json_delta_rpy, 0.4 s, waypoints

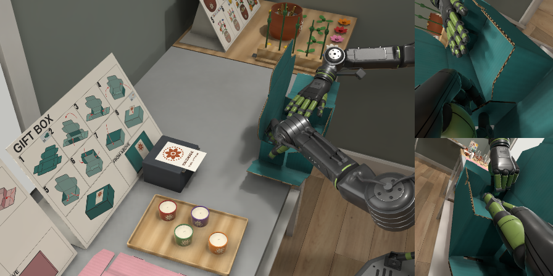R 509 -108 7, -5 44 -89, 29 86 41, 26, tips 56 104 75, 27 140 101, 4 150 106, -17 145 98, -39 125 83. L 577 100 39, 43 -1 -90, 1 100 -1, 0, tips 17 -38 105, 20 -52 107, 7 -45 62, -10 -42 56, -22 -42 51. Base. Camera 364 1099 948, 29 -70 -65, -92 -39 1

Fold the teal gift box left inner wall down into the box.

{"right": {"position": {"x": -2.4, "y": -0.1, "z": -10.2}, "rotation": {"roll": -0.4, "pitch": 2.1, "yaw": 0.0}, "thumb": {"thumb_x": -0.4, "thumb_y": 0.5, "thumb_z": 0.1}, "index": {"index_x": 0.4, "index_y": 2.9, "index_z": -3.8}, "middle": {"middle_x": 0.0, "middle_y": 3.2, "middle_z": -4.2}, "ring": {"ring_x": -0.7, "ring_y": 0.0, "ring_z": -0.3}, "little": {"little_x": -2.6, "little_y": -4.7, "little_z": 5.3}}, "left": {"position": {"x": 0.4, "y": 0.7, "z": -4.3}, "rotation": {"roll": 0.1, "pitch": 0.3, "yaw": 0.0}, "thumb": {"thumb_x": 3.2, "thumb_y": -14.7, "thumb_z": -8.0}, "index": {"index_x": 2.8, "index_y": 13.4, "index_z": -8.9}, "middle": {"middle_x": 0.0, "middle_y": 0.0, "middle_z": 0.1}, "ring": {"ring_x": -0.1, "ring_y": -0.6, "ring_z": -0.1}, "little": {"little_x": 0.4, "little_y": 0.0, "little_z": -0.1}}, "base": {"forward": 0.1, "left": -0.1, "turn_left": 0.0}}
